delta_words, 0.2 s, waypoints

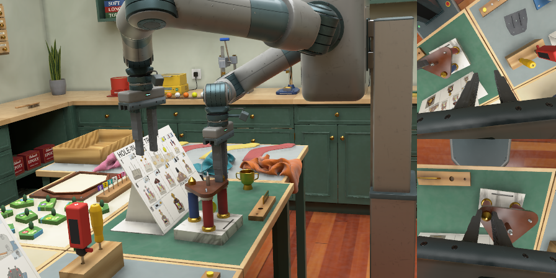R 11 475 1562, 0 100 1, -44 1 -90, 24. L -190 331 1391, 0 100 0, -67 0 -74, 39. Base. Camera 642, -1 22 98, 100 6 0

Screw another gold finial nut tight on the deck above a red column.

R down 1 cw 1 close 24 L right 0 B500500500
